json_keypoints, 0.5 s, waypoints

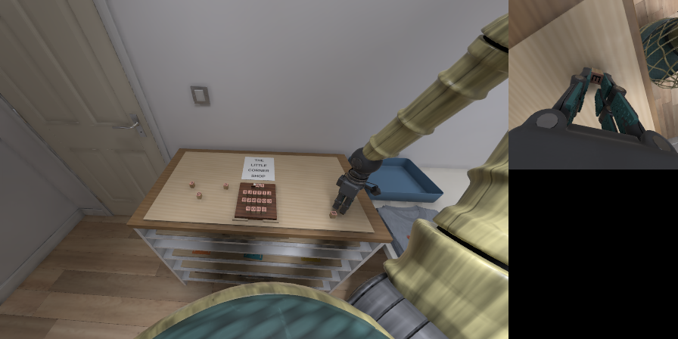R 390 -523 55, -1 0 -100, -37 93 1, 19. Head -22 41. Camera 130 -33 620, 70 -28 -66, -37 -93 0
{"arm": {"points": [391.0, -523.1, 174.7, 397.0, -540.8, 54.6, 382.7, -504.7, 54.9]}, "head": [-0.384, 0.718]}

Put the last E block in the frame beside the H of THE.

{"arm": {"points": [442.2, -460.9, 225.1, 446.2, -469.0, 105.0, 436.1, -451.8, 105.2]}, "head": [-0.381, 0.718]}
